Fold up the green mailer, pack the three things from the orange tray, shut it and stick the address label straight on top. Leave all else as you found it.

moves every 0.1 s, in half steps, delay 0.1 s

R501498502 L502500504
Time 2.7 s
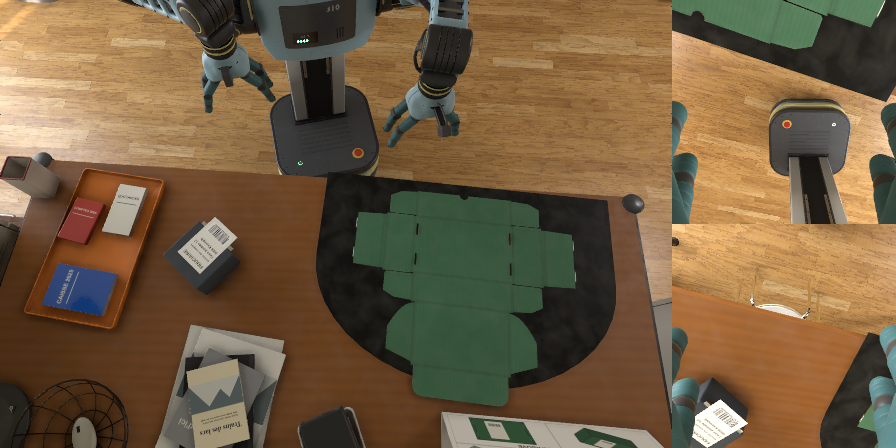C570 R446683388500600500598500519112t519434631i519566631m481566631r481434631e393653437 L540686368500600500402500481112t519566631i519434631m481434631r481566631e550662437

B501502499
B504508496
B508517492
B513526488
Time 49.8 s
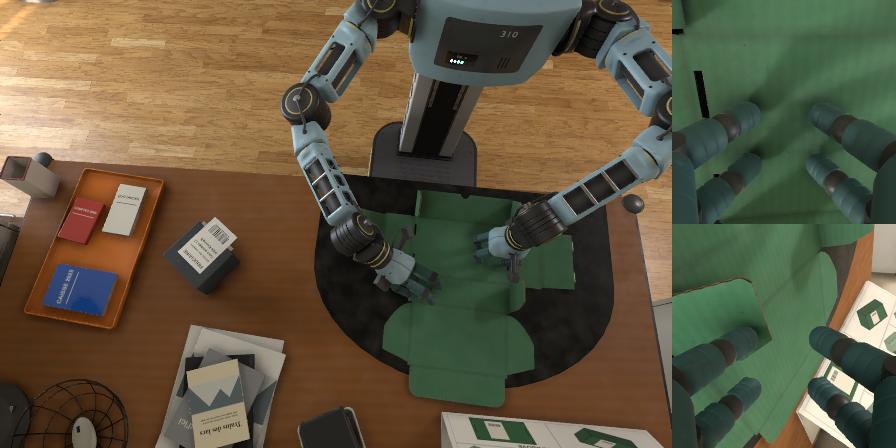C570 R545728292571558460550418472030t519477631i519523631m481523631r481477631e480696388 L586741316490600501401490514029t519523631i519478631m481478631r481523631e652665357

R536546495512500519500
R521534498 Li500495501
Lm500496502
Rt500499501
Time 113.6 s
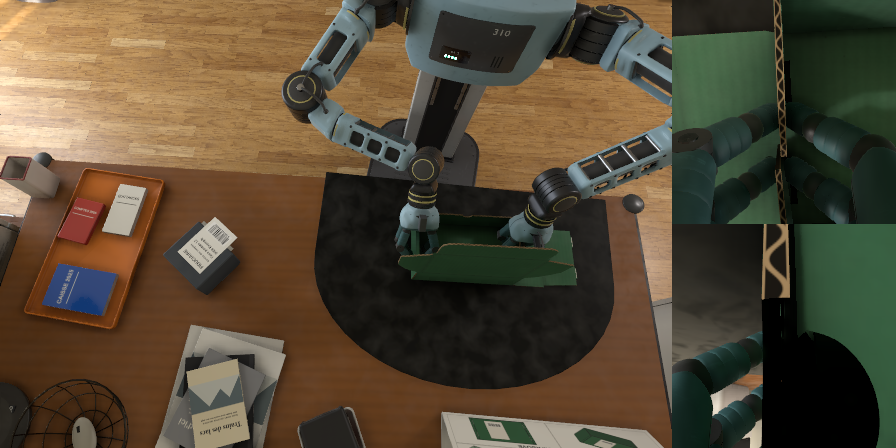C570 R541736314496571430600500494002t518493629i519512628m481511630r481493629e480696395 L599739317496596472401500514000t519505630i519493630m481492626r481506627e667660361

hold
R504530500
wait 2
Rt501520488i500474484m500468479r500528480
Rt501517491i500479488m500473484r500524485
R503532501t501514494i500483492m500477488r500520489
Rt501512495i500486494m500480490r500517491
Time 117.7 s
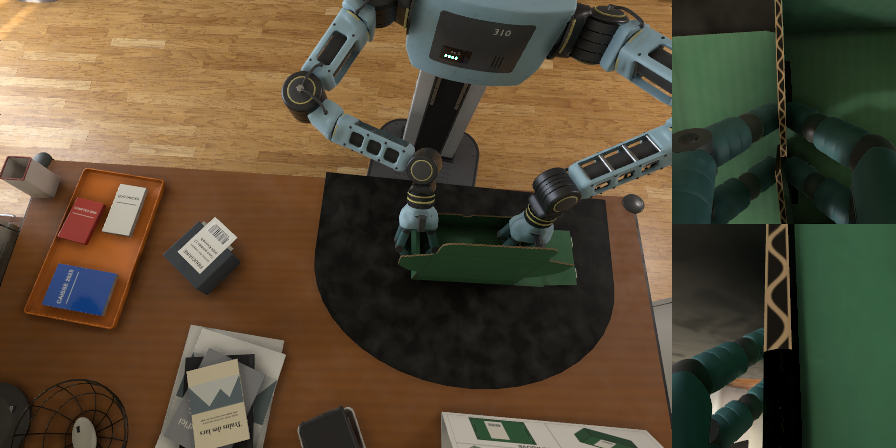C570 R541738314496570429600499494008t518491630i519515629m481513630r481491630e479697395 L600739317496596472401500514000t519505630i519493630m481492626r481506627e667660361

hold
R499528503
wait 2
R499528503480502501500
R499526503479502502500
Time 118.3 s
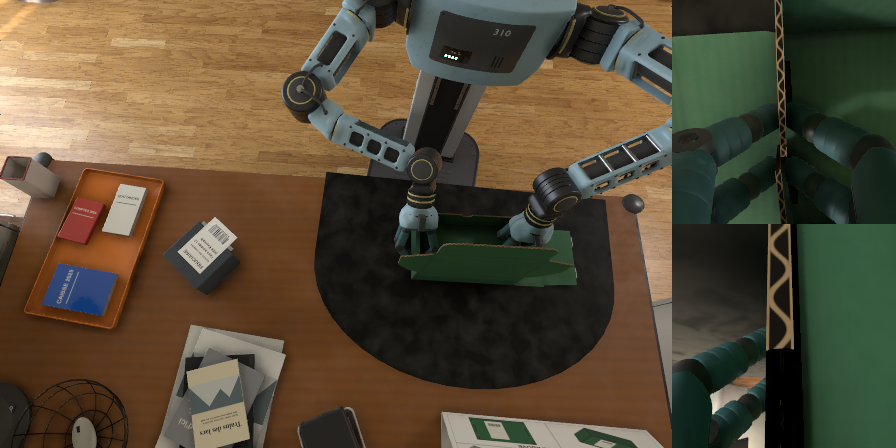C570 R541738314496570428600500495009t518491630i519516630m481513631r481490630e479697396 L600739317496596472401500514000t519505630i519493630m481492626r481506627e667660361

R498526501476502501500
R498528501476502501500
R498528501476502501500e495520512
R498530501476502501500
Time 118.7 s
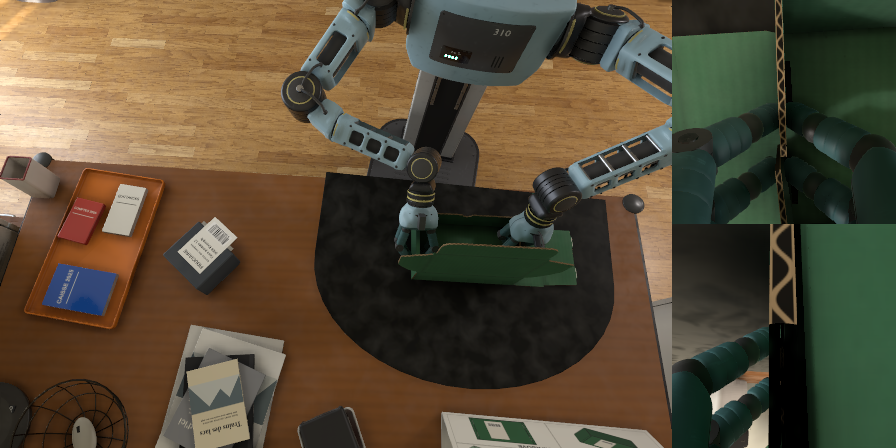C570 R541738314496567426600500495008t519491630i519516630m481513631r481490630e479698396 L600739317496596472401500514000t519505630i519493630m481492626r481506627e667660361

R498530501478502500500
R499532503478502500500
hold
hold
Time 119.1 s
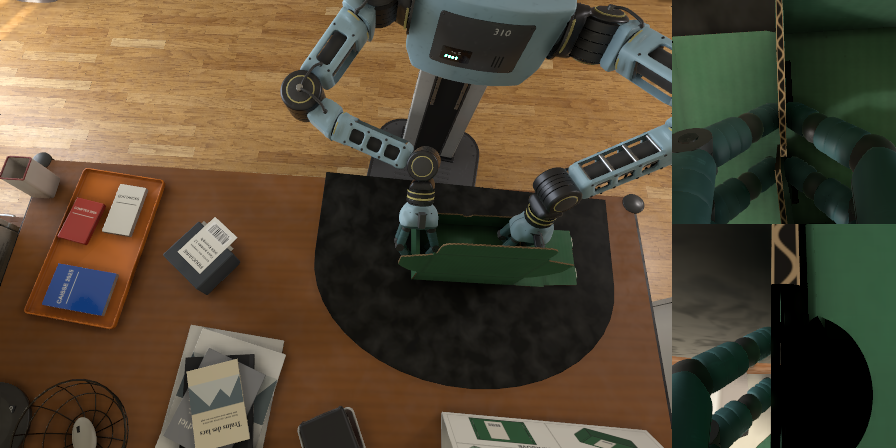C570 R541737314496563423600501495008t519491630i519516630m481513631r481490630e478697396 L600739317496596472401500514000t519505630i519493630m481492626r481506627e667661361

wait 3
Rt500505498i500496498m500492496r500506497
Rt500509496i500490496m500486494r500512495
Rt500510496i500489496m500485493r500513494
hold
hold
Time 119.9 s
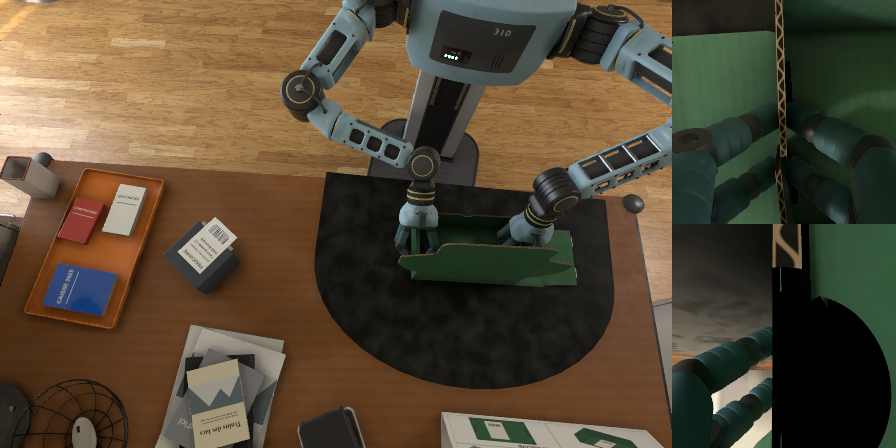C570 R541736313496562422600501495005t519492630i519513629m481513631r481492629e478698396 L600739317496596472401500514000t519505630i519493630m481492626r481506627e667661361

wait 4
Rt500504498i500495498m500492497r500506497
Rt500500499i500500499m500501500r500501500
Rt500498500i500502500m500502500r500498500
Rt500496500i500504500m500504500r500496500
Rt500489500i500509501m500508500r500491500
Rt500489500i500510501r500490501
Ri500505501m500504500
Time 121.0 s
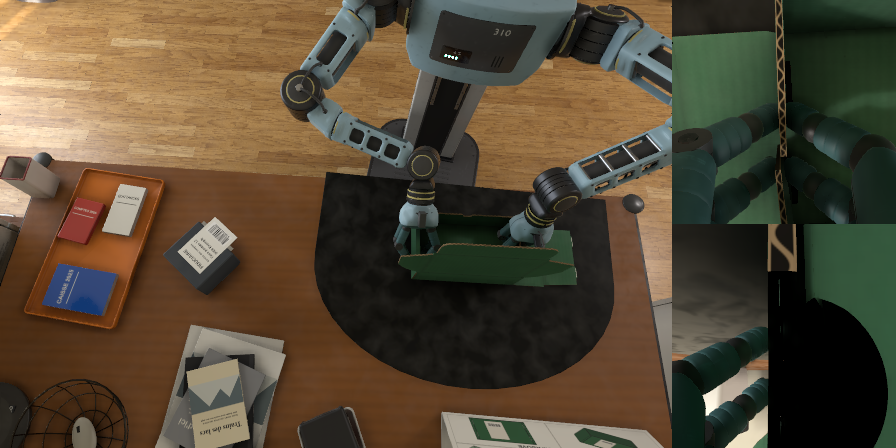C570 R541736314496562422600500495019t519484630i519520630m481519631r481485630e478698396 L600739318496596472401500514000t519505630i519493630m481492626r481506627e667661361

Rt500497501i500499501
Ri500498501
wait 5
R497534504
R497528504491502500500
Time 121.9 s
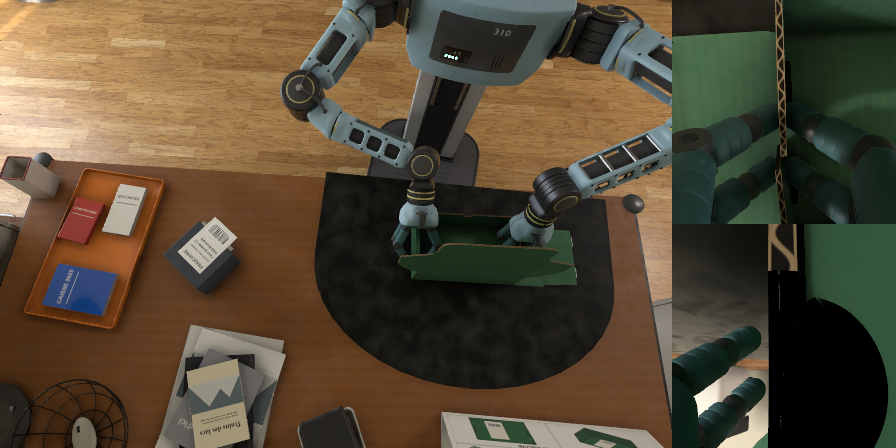C570 R541736314496562422600500495026t519479631i519521631m481521631r481480631e478698396 L600739318496596472401500514000t519505630i519493630m481492626r481506627e667661361

R499522503493502499500
R499516503496502500500
R500506500494502501500
R499498498492502502500
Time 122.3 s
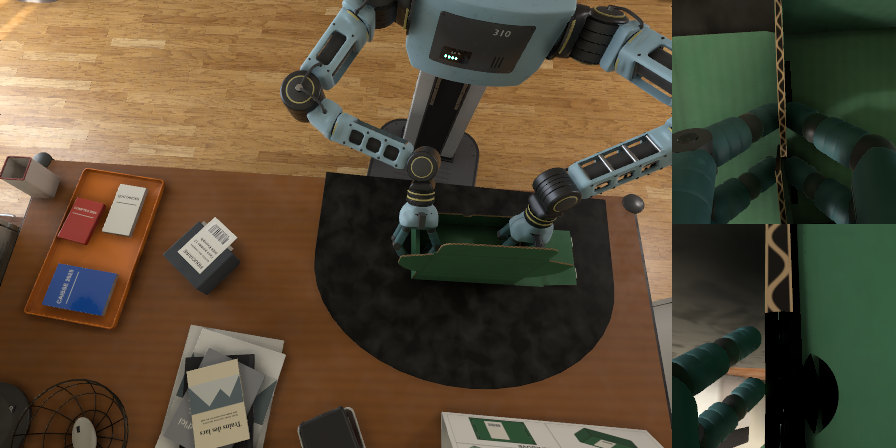C570 R541737314497566425600499495026t519479631i519521631m481521631r481480631e478697396 L599739317496596472401500514000t519505630i519493630m481492626r481506627e667661361

R500496500492502502500
hold
hold
R503500501496500500500
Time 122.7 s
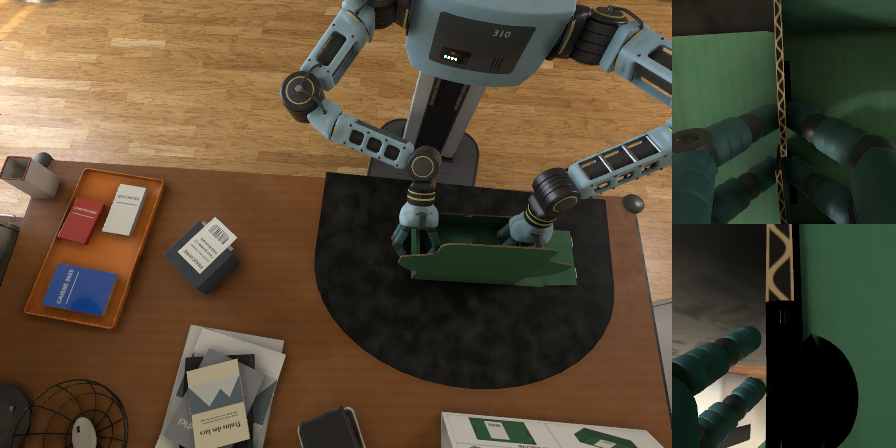C570 R541737314496565425600500494026t519479631i519521631m481521631r481480631e478697396 L599739317496596472401500514000t519505630i519493630m481492626r481506627e668661361

hold
hold
hold
R500494504501500502500
R501486511504500500500e498486496
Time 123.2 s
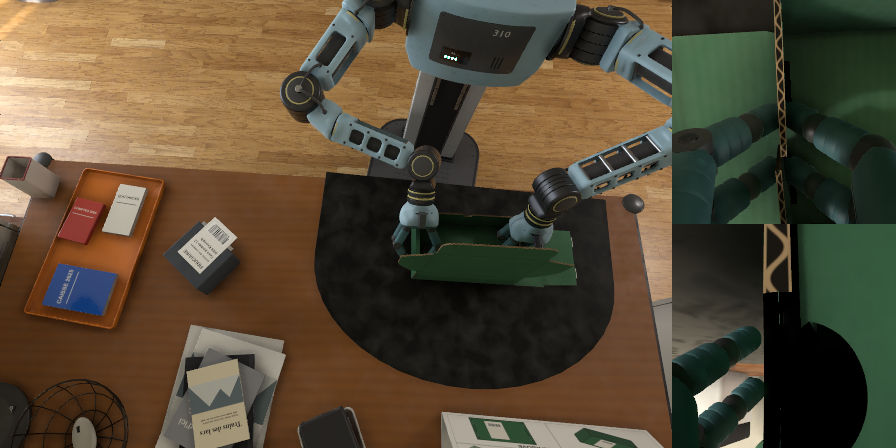C570 R541736314496565424600500494026t519479631i519521631m481521631r481480631e478697396 L599739317496596472401500514000t519505630i519493630m481492626r481506627e668660361

R502480513507502501500
R502478513506502499500
R500486509504500500500
R501492506i500498500
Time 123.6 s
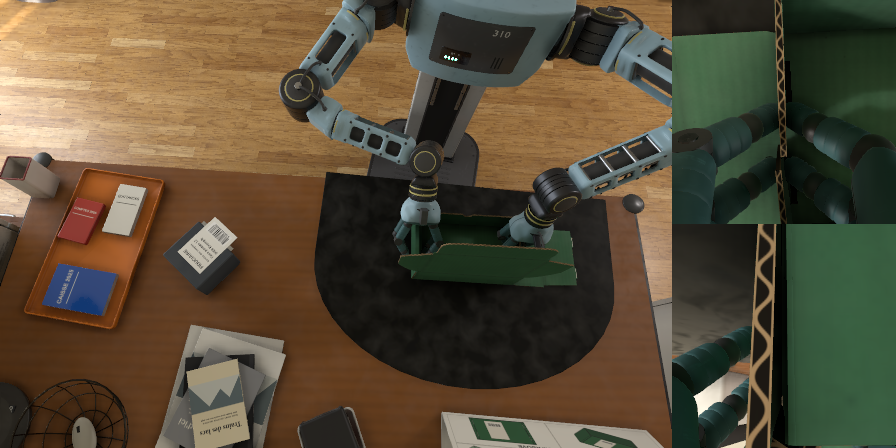C570 R541733316495568427600500494027t519479631i519522631m481521631r481480631e478695395 L600739317496596472401500514000t519505630i519493630m481492626r481506627e668661361

R499498503
hold
Ri500497499
hold
Ri500496499
Ri500496499
R498502501
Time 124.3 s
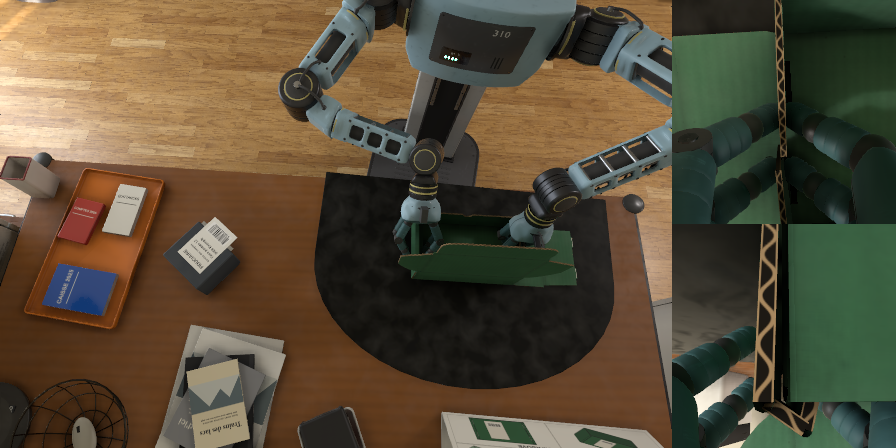C570 R541733316496568427600500494027t519479631i519522632m481521631r481480631e478695396 L599739317496596472401500514000t519505630i519493630m481492626r481506627e668661361

hold
Ri500496499
hold
R500500500i500496499
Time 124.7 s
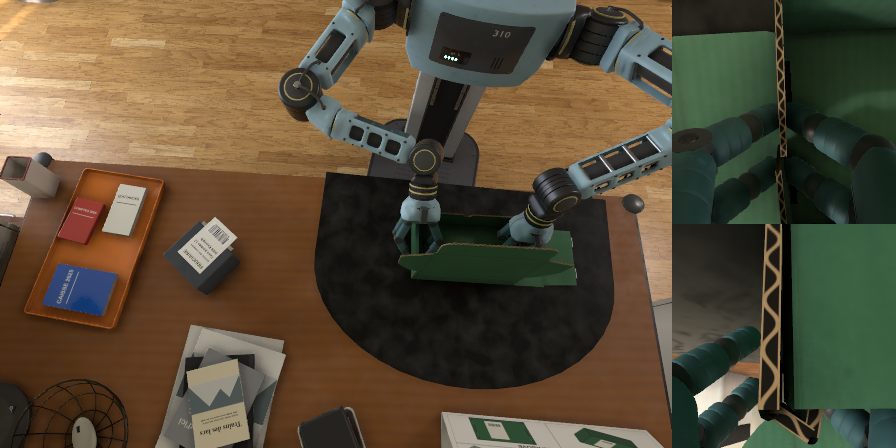C570 R541733316496568427600500494027t519479631i519522631m481521631r481480631e478695396 L599739317496596472401500514000t519505630i519493630m481492626r481506627e668661361

hold
R499504494498500501500
R499510485492500502500
R497518481489500501500i500496499
